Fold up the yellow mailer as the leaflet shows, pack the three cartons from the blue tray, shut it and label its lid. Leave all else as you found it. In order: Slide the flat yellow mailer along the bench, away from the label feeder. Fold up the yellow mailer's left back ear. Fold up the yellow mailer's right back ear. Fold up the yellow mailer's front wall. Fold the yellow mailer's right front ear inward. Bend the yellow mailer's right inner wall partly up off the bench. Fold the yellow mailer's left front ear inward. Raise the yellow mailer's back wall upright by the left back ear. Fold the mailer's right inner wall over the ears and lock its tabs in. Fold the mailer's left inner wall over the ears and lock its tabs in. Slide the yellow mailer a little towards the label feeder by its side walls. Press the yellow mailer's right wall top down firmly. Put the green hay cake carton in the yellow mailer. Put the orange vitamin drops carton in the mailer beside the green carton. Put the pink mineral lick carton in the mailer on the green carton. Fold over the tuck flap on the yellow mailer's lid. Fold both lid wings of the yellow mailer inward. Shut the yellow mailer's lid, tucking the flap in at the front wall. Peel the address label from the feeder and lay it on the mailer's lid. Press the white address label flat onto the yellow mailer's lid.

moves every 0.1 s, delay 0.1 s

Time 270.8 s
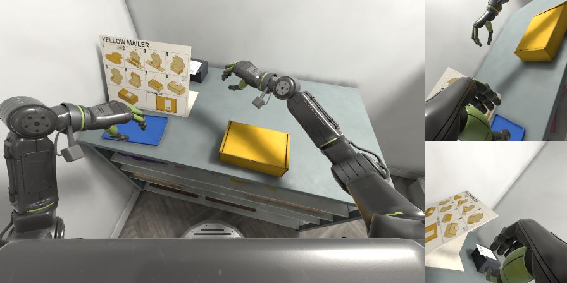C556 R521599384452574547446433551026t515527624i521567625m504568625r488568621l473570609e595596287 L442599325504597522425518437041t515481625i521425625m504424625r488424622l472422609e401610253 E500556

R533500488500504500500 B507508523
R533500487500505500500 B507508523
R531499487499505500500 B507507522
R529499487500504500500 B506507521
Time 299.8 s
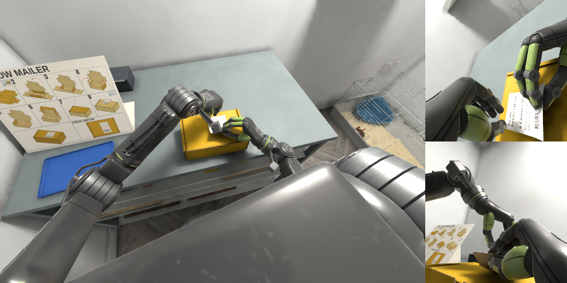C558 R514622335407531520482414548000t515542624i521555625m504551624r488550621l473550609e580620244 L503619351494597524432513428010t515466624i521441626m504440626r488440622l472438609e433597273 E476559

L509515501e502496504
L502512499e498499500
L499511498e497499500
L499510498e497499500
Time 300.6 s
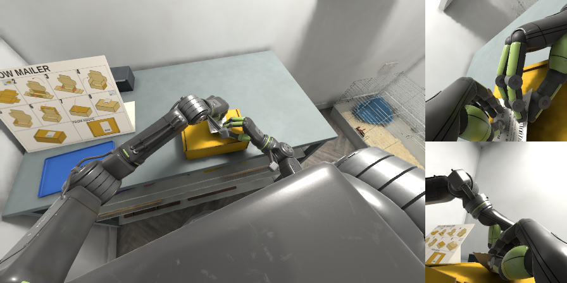C558 R514622336407531520482414548000t515542624i521555625m504552624r488550621l473550609e580620245 L507626352494597525432514428009t513465624i521441626m504440626r488440622l472438609e434593277 E476559

Lt504501501
Lt504502501
Rt501506498i500496499m500495498 Lt505502501
Rt500502499i500499499m500498499
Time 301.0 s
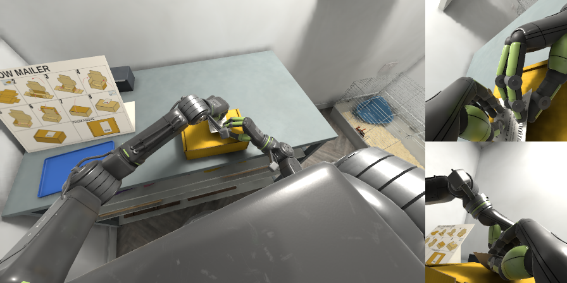C558 R514622336407531520482414548000t515542624i521555625m504552624r488550621l473550609e580620245 L507626352494597525432514428009t513465624i521441626m504440626r488440622l472438609e434593277 E476559

Rt500499500i500501500m500501500r500501500l500501500 Lt506502501
Rt500497500i500503500m500504500r500504500l500504500
Rt500495500i500506500m500506500r500506500l500505500 Lt506503501
Rt500485500i500511500m500513500r500515501l499516500 L498508500t506503501
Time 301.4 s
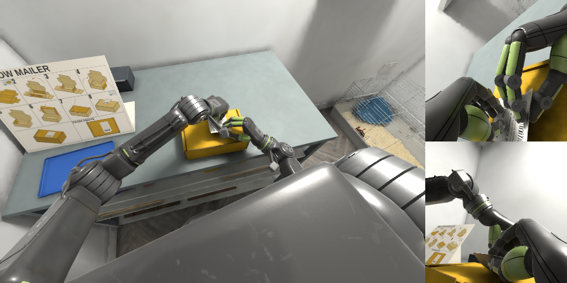C558 R514622335407531520482414548000t514540624i521557625m504554624r488552621l473552609e580620245 L507626352494597525432514428009t513465624i521441626m504440626r488440622l472438609e434593277 E476559

Rt501484500i500508501m500511501l500511500 Lt507503501
Rt501485500
Rt501491499i500502500r499504500l500506500
Rt502495499
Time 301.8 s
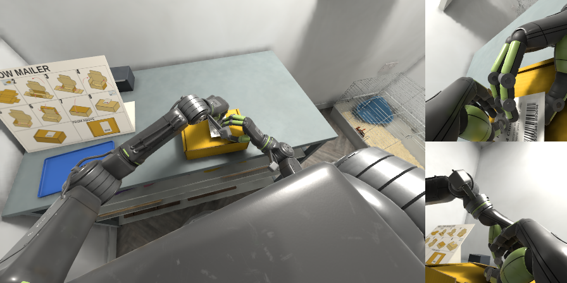C558 R514622335407531520482414548027t514523624i521566626m503566625r488565622l473565609e580620245 L507625352494597525432514428009t514465624i521441626m504440626r488440622l472438609e434593277 E476559

Rt502498500 Lt506503502
Rt502501500r500501500
Rt503502501 Lt506504502
Rt503504500
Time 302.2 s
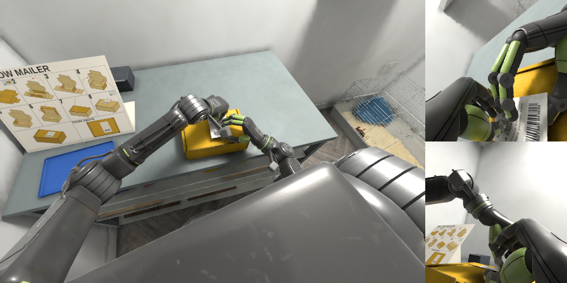C558 R514622336407531520482414548030t514521624i521566625m503566625r487567622l472569610e580620245 L507625352494597525432514428009t515465625i521441626m504440626r488440622l472438609e434593277 E476559

R500499498t503504501 Lt507504501
R501499493t502504500
R502498487
R503497483t504502500
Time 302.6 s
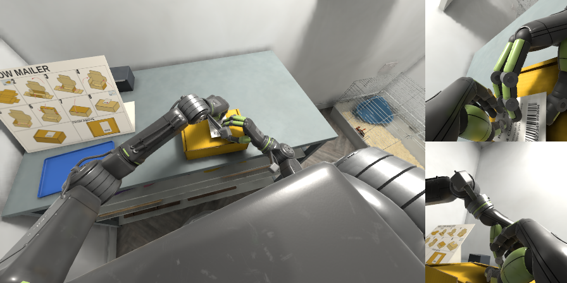C558 R515622334407531520482414548025t512526624i521566625m503566625r487567622l472569610e580620244 L507625352494597525432514428010t516466625i521441626m504440626r488440622l472438609e434593277 E476559

R505496482t506502500
R513494483 Lt500504501
R521491489t501501500e514490488 Lt498504501
R528487497t498500500e519489494 Lt497505501
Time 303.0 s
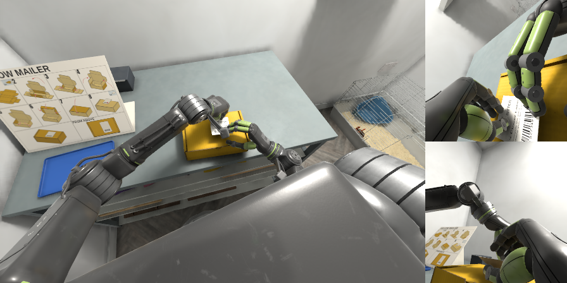C558 R519620327407531520482414548023t517528624i521566625m503566625r487567622l472569610e581617237 L507625352494597524432514428009t520465625i521441626m504440626r488440622l472438609e434593277 E476559

R534485503e519489499 Lt497505501
R536484505e519489501 Lt496505501
R535485505e518490501 Lt496506501
R535484505e517490502 Lt496506501
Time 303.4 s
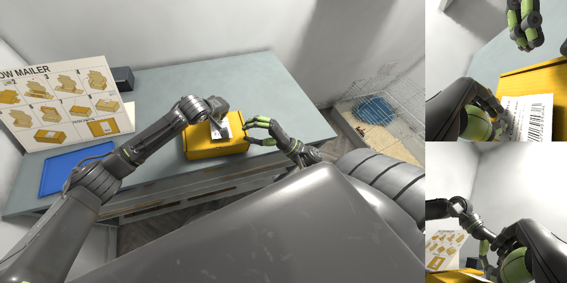C558 R534613328407531520482414548023t515528624i521566625m503566625r487567622l472569610e590612236 L508625352495597524432514428009t518465624i521441626m504440626r488440622l472438609e434593277 E476559

R535484505e510494502 Lt496506501
R535484505e505498503 Lt496506501
R532485504e503500504 Lt495506501
R519491503e501500503
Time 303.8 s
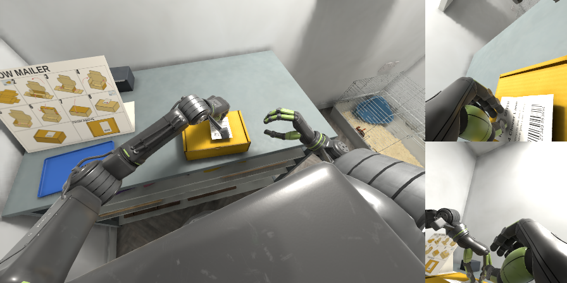C558 R550606329407531520482414547023t515528624i521566625m503566625r487567622l472569610e594609237 L508625352495597524432514428009t517465624i521441626m504440626r488440622l472438609e433593277 E476559

R505497502e499500502 Lt495506502
Lt494506502
hold
R498500501499500500500
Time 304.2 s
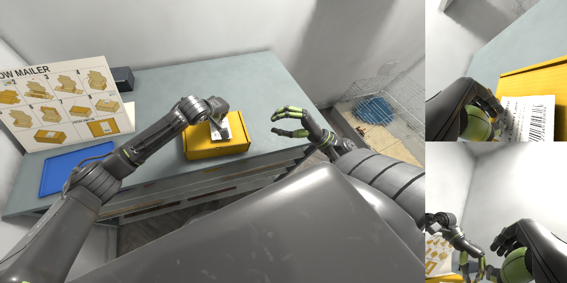C558 R554604329407530520482414547023t515528624i521566625m503566625r487567622l472569610e595609237 L508626352495597524432514428009t515465624i521441626m504440626r488440622l472438609e433593277 E476559

Lt496507501
L494504502t496508501
L494494502e493490506
L497487497e489483509
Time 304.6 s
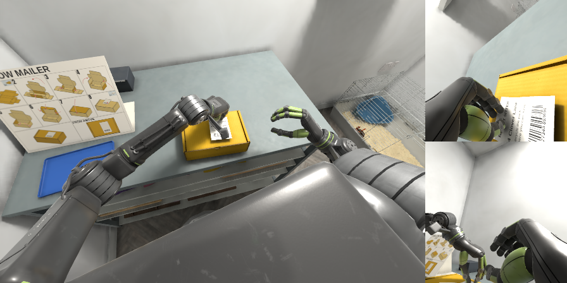C558 R553604329407530520482414548023t515528624i521566625m503566625r487567622l472569610e595609237 L507625352494597524432514428011t513466624i521441626m504440626r488440622l472438609e433593277 E476559

L502486487500501500500t501500500e488484507
L505490478500502500500t503495500e490491502
L507494474500503500500t504494499e493499498
L507500478
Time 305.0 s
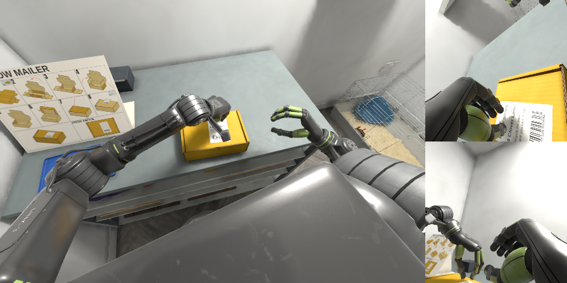C558 R553604329407531520482414548023t515528624i521566625m503566625r487567622l472569610e595609236 L508621347494597524431513429014t512470625i521441626m504440626r488440622l472438609e428587279 E476559

L503509487500501500500
L501514494
L500516498
L499512500
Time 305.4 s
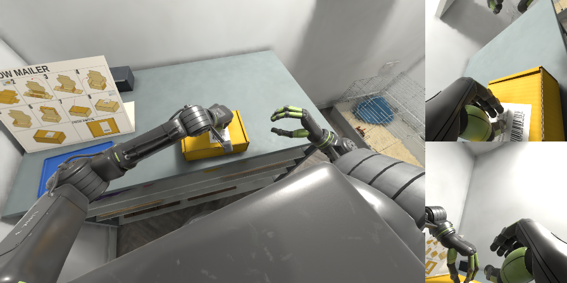C558 R554604329407531520482414548023t515528624i521566625m503566625r487567622l472569610e595609237 L510625340495597524430514430010t515465624i521441626m504440626r488440622l472438609e427590277 E476559

L498507499
L498501500
L499490501
L500483495t501503501
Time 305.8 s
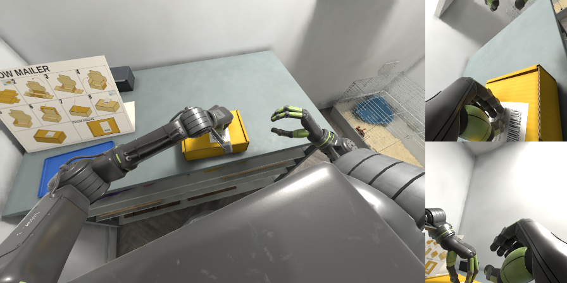C558 R554604329407530520482414548023t515528624i521566625m503566625r487567622l472569610e595609237 L510626341494597525429514430008t514464624i521441626m504440626r488440622l472438609e428591277 E476559

L502485482
L502495477t500501500
L502504481
L501512489
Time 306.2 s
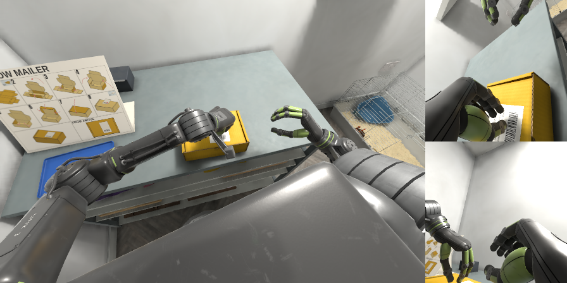C558 R553604329407531520482414548023t515528624i521566625m503566625r487567622l472569610e595609237 L511622334495597525430514430010t515466624i521441626m504440626r488440622l472438609e426591276 E476559

L500517496
L500514499
L499506500
Lt501500501
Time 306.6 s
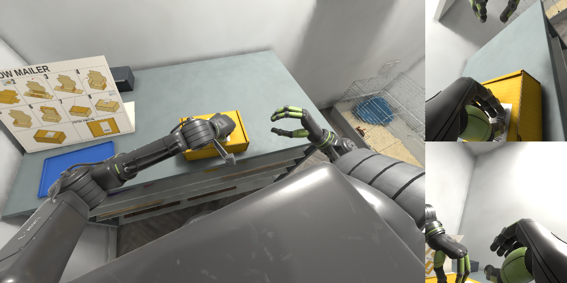C558 R554604329407531520482414548023t515528624i521566625m503566625r487567622l472569610e595609237 L512626332495597525429514431010t514466624i521441626m504440626r488440622l472438609e427594274 E476559

Lt502500501
hold
Lt503500501
hold
Rt500487500i500512500m501513500r500511500l500512500 L498499501t504513501i500488500m500489500r500488500l500490500e498496502
Rt500478500i500521500m501518500r500516501l499521500 L498486501t504529499i500482500m500481500r500481500l499481501
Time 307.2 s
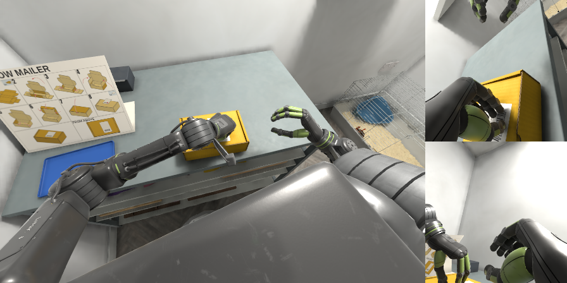C558 R554604329407530520482414548023t515528624i521566625m503566625r487567622l472569610e595609237 L512626332495597525429514431009t513465624i521441626m504440626r488440622l472438609e427594274 E476559

Rl500519499 L493474500t504538498i500475500m500476500r500475500l500475500
Rt500488500m500512500r500512500 L483470495t499521499i500481500m500482500l500484500
Rr500507499 L473474491t498506500m500489500r500489500l502493500
L466478488t499496501l501499500
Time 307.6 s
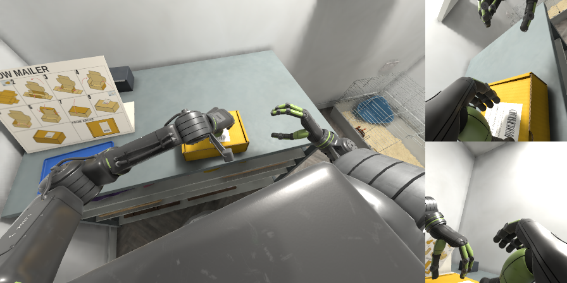C558 R553604329407530520482414548061t515508624i521586625m504583625r487582623l472589609e595609236 L509619332495597524430514430059t518495624i521420626m504420626r488419622l472416610e423590275 E476559

Rm500501500 L463482488t499496500l500498499
L462484488t499498500
L463484488
L463483488
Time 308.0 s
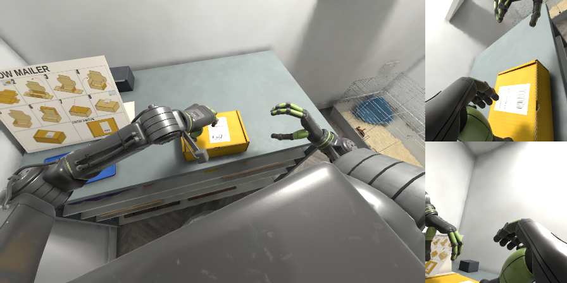C558 R554604329407531520482414548066t515506624i521587625m504588626r487588622l473588610e595609237 L493610326495597525430514430066t516494625i521413626m504413626r488412622l473414610e409586270 E476559

L462483488e468485481
L462484488e469484479
L471487490
L486494495
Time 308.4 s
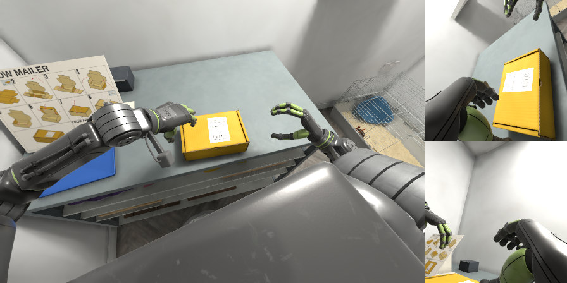C558 R554604329407530520482414548066t515506624i521587625m504588626r487588622l473588610e595609237 L476602321495597525430514430066t515494625i521413626m504413626r488412622l473414610e395580261 E476559

hold
hold
hold
hold
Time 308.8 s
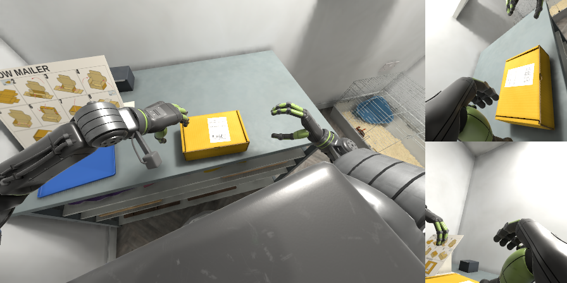C558 R554604329407531520482414548066t515506624i521587625m504588626r487588622l473588610e595609237 L473601320495597524430514430066t515494625i521413626m504413626r488412622l473414610e393579259 E476559

L499499499
hold
hold
hold
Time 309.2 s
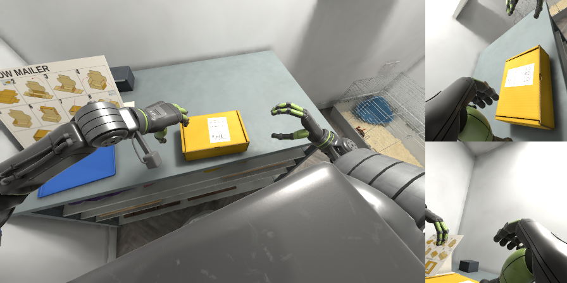C558 R554604329407531520482414548066t515506624i521587625m504588626r487588622l473588610e595609237 L473601320495597524430514430066t515494625i521413626m504413626r488412622l473414610e393579259 E476559

hold
hold
hold
hold
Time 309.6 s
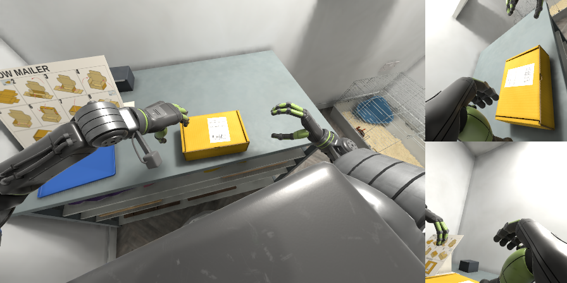C558 R554604329407531520482414548066t515506624i521587625m504588626r487588622l473588610e595609237 L473601320495597524430514430066t515494625i521413626m504413626r488412622l473414610e393579259 E476559

done
